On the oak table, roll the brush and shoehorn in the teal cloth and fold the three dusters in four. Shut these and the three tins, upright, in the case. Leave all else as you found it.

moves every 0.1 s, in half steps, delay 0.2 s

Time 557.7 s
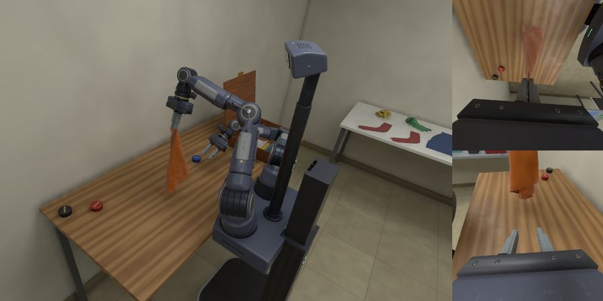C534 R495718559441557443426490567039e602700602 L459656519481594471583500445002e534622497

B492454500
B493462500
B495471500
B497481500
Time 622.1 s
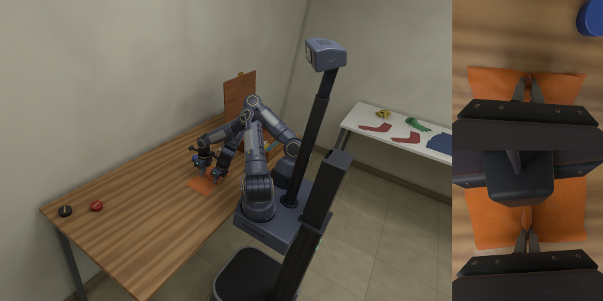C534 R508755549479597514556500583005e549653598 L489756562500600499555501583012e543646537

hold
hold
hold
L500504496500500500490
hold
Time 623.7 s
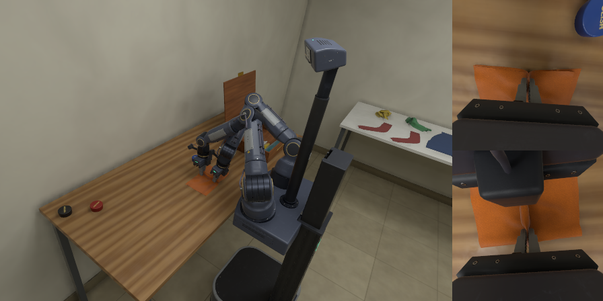C534 R508752549478597514556500583004e550651598 L489752562501600499556500583004e543644536

R502460499 L500460500
R499460498 L500460500
R499462498 L499460498
R499462498e516484504 L499462498e498478485
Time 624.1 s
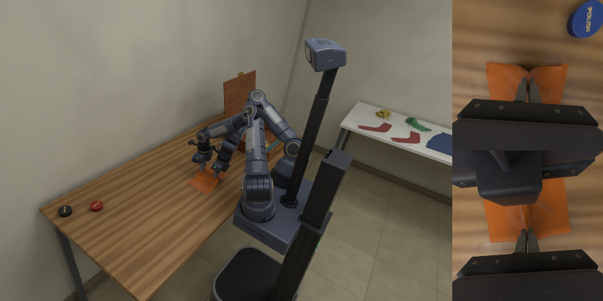C534 R508744549478597515556500583003e553646598 L489745562501600499555500583004e544640534

R502460499 L500460500e497476483
R502460499 L500460500e501480486
R501460497 L502460499e498478485
R499460498 L499462498e497478483
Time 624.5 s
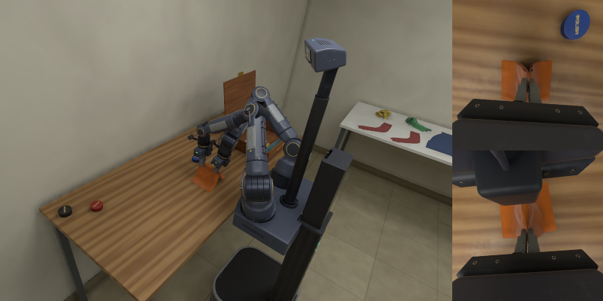C534 R507736550478597514556500583003e557641598 L488736562501600499555500583004e545635530

R499462498 L499462498e493478481
R502462499 L500460500e493478481
R502460499 L500460500e492476479
R502462499 L500462500e490476478
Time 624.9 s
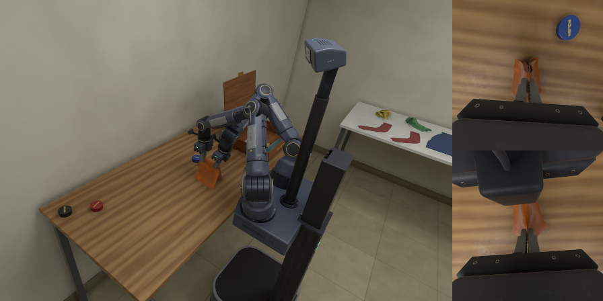C534 R507728549478597514556500583003e560637598 L488728562501600499555500583004e545630527

R501476497 L501476497e489486485
hold
hold
hold
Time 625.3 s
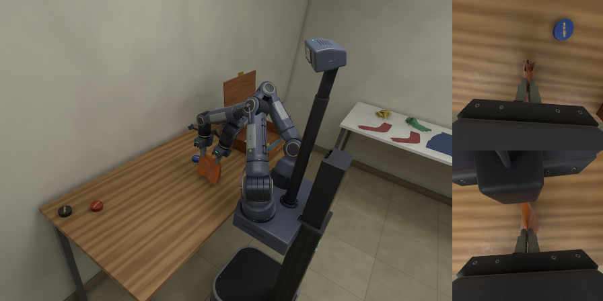C534 R507722549478597514556500583003e564634598 L488722562501600499555500583004e543625522

hold
hold
hold
hold
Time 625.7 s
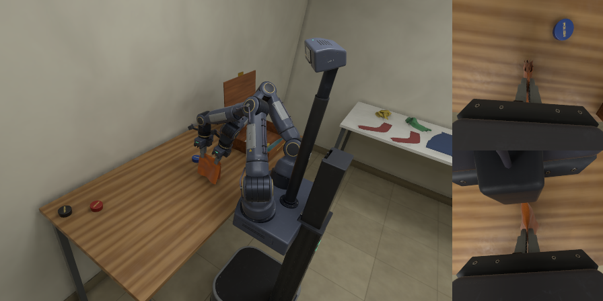C534 R507722550478597514556500583003e564634598 L488722562501600499555500583004e543625522

hold
hold
hold
hold
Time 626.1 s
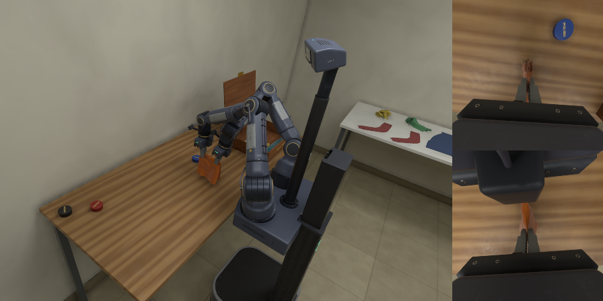C534 R507722550478597514556500583003e564634598 L488722562501600499555500583004e543625522

hold
hold
hold
hold
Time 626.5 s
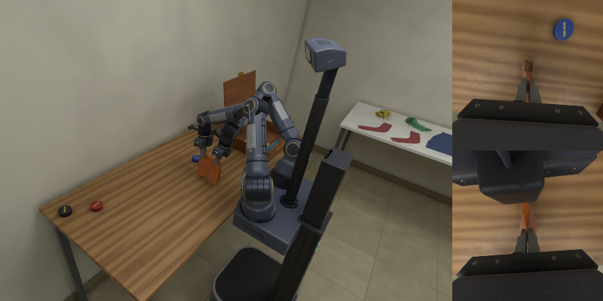C534 R507722550478597514556500583003e564634598 L488722562501600499555500583004e543625522

hold
hold
hold
hold
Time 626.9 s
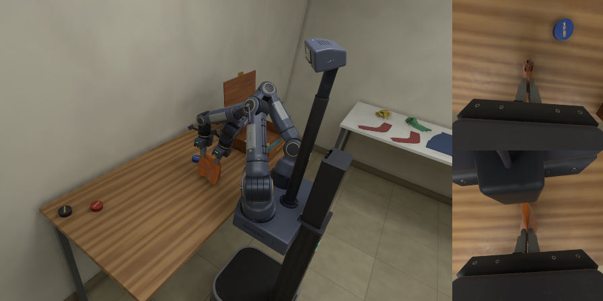C534 R507722550478597514556500583003e564634598 L488722562501600499555500583004e543625522

hold
hold
hold
hold
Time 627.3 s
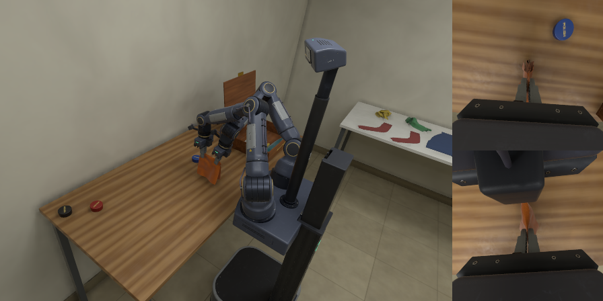C534 R507722550478597514556500583003e564634598 L488722562501600499555500583004e543625522

hold
hold
hold
hold
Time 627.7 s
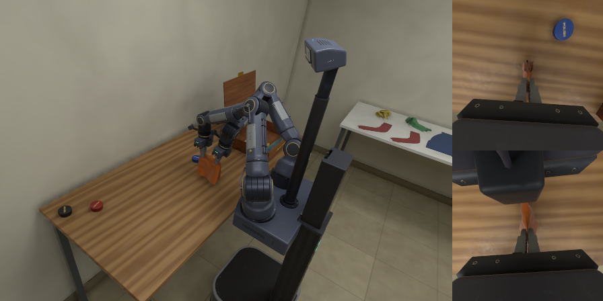C534 R507722550478597514556500583003e564634598 L488722562501600499555500583004e543625522

hold
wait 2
Le488496495
Le476488486
Le474488483
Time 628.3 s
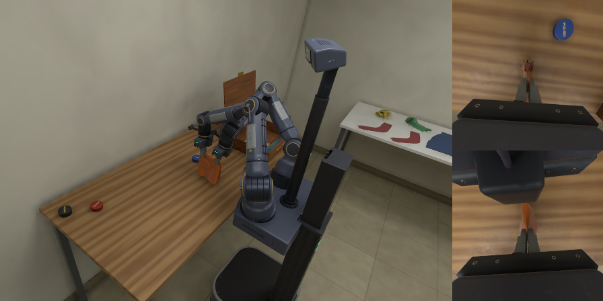C534 R507722550478597514556500583003e564634598 L488722562501600499555500583004e543625522

hold
hold
hold
B500498500
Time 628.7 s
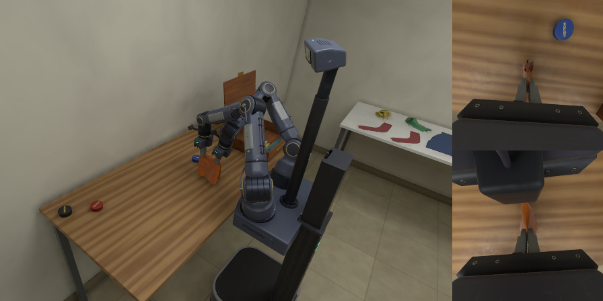C534 R507722549478597514556500583003e564634598 L488722562501600499555500583004e539623519

B500491500
B499479500
B499467500
B499456501
